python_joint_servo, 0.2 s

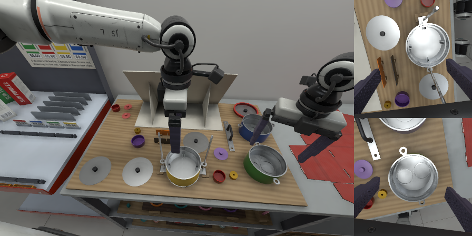R joints 118 43 -125 102 -72 72 -116, 465 -232 142, 0 0 -100, -24 -97 0, 128. L joints 113 25 -106 101 -71 80 -10, 431 80 189, 0 -1 -100, -99 -15 0, 128. Torso joints 360. Base. Head 13 45. Camera 149 18 531, 69 15 -71, 22 -98 0
right.servo_j([2.062, 0.750, -2.179, 1.779, -1.262, 1.259, -2.026])
right.gripper.move(0.128)
left.servo_j([1.969, 0.442, -1.854, 1.764, -1.233, 1.400, -0.174])
left.gripper.move(0.128)
torso.move(0.360)
base.move(0.000, 0.000, 0.000)
head.move(0.220, 0.785)

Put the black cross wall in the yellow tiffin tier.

right.servo_j([2.064, 0.749, -2.178, 1.778, -1.260, 1.261, -2.027])
left.servo_j([1.996, 0.467, -1.862, 1.624, -1.196, 1.466, -0.334])
torso.move(0.359)
